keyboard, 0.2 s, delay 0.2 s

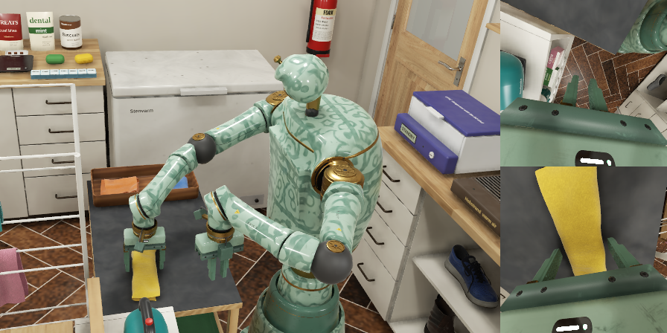R -214 1107 1299, -1 100 0, -97 -1 -22, 86. L -1 963 1119, 1 100 0, 90 -1 44, 20. Base. Camera 1132, 4 50 87, 100 -8 0

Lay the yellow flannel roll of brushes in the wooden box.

R> f2
